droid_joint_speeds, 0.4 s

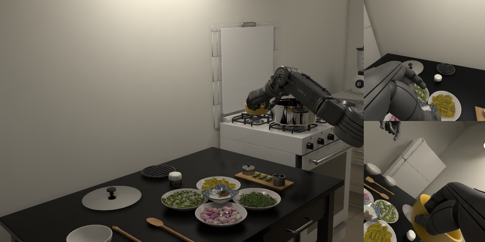R joints 80 31 -47 80 89 -59 -15, 639 -59 361, 29 43 -86, 48 71 51, 0, tips 17 39 102, 15 52 104, 4 39 105, -10 40 101, -23 49 91. L joints 127 60 -98 93 97 -62 69, 581 249 430, 22 -60 -77, -94 -33 -1, 30, tips 12 -10 105, 12 -68 105, 5 -36 63, -8 -34 55, -18 -33 49. Torso joints 631. Base. Camera 90 1656 728, 49 -84 -23, -87 -50 -4

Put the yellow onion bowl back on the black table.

[-0.01, 0.02, 0.01, 0.01, 0.01, 0.00, -0.01, 1.00, 0.000, 0.000, 0.000, 0.000, 0.000, 0.000, 0.000, 0.000, 0.000, 0.000, 0.000, 0.000, 0.000, 0.000, 0.000, 0.01, -0.01, 0.00, 0.01, -0.01, 0.00, 0.02, 0.63, 0.000, 0.000, 0.000, 0.000, 0.000, 0.000, 0.000, 0.000, 0.000, 0.000, 0.000, 0.000, 0.000, 0.000, 0.000, 0.000, 0.017, 0.224, 0.149]
